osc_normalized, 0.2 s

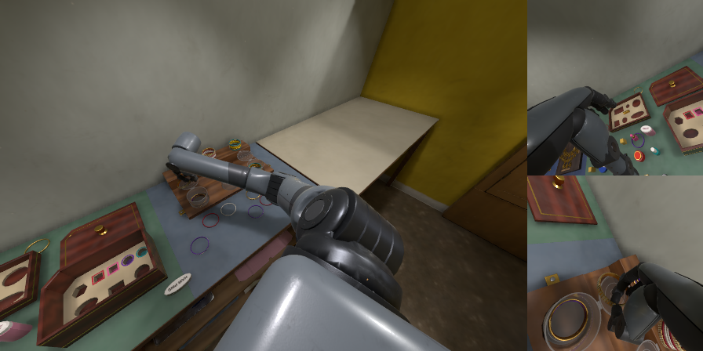R 670 -321 92, -14 -19 -97, 96 22 -18, 0, tips 17 38 107, 24 52 109, 6 45 63, -14 43 56. L 537 273 383, 0 0 -100, -100 0 0, 96, tips 17 13 122, 29 -106 123, 6 -107 125, -18 -107 121. Base. Head -54 43. Camera 99 -67 630, 43 -59 -68, -81 -59 0

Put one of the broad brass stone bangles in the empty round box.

[-0.155, -0.229, 0.063, -0.078, 0.050, 0.034, 1.00, 0.000, 0.000, 0.000, 0.000, 0.000, 0.000, 0.000, 0.000, 0.000, 0.000, 0.000, 0.000, 0.000, 0.000, 0.000, 0.000, 0.000, 0.000, -1.00, 0.000, 0.000, 0.000, 0.000, 0.000, 0.000, 0.000, 0.000, 0.000, 0.000, 0.000, 0.000, 0.000, 0.000, 0.000, 0.000, 0.000]
